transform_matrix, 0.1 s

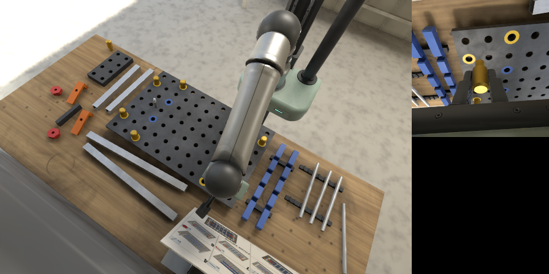R 595 86 149, -34 0 -94, -1 -100 0, 23. Base. Camera 838 110 807, -45 -21 -87, -52 85 7
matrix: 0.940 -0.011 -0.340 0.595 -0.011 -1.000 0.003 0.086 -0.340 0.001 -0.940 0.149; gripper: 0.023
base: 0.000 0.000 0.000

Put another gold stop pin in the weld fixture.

matrix: 0.940 -0.016 -0.340 0.595 -0.015 -1.000 0.004 0.043 -0.340 0.002 -0.940 0.131; gripper: 0.000
